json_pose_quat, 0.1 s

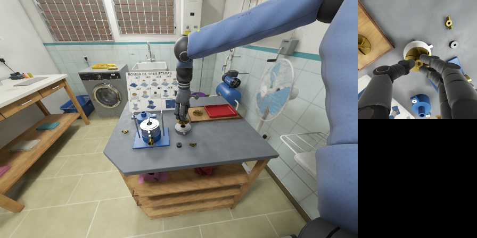R 709 -163 107, 0 1 -100, -77 64 0, 9, tips 0 -17 176, 15 15 178, -15 14 178. Base. Head -12 36. Camera 142 -22 507, 79 -16 -59, -20 -98 0
{"arm": {"position": [0.709, -0.163, 0.107], "rotation": [0.002, -0.427, 0.904, 0.002], "gripper": 0.009, "thumb": [0.000, -0.017, 0.176], "index": [0.015, 0.015, 0.178], "middle": [-0.015, 0.014, 0.178]}, "base": [0.000, 0.000, 0.000], "head": [-0.201, 0.620]}

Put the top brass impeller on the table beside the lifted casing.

{"arm": {"position": [0.709, -0.164, 0.100], "gripper": 0.000, "thumb": [0.000, -0.008, 0.173], "index": [0.015, 0.009, 0.176], "middle": [-0.015, 0.007, 0.176]}, "head": [-0.199, 0.620]}
